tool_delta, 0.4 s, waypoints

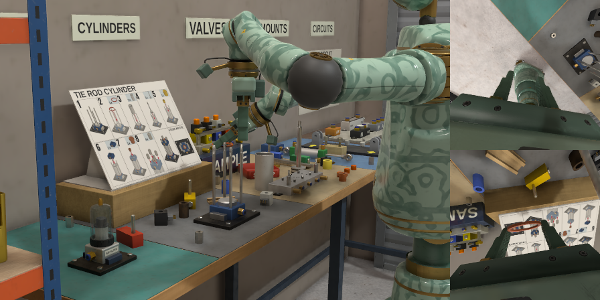R -4 321 1728, -72 62 30, -38 0 -92, 61. L 39 219 1287, 0 100 0, 1 0 100, 44. Base. Camera 506, 0 20 98, 100 0 0

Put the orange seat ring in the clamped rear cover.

R476567439509500507498 L500500500 B500500500
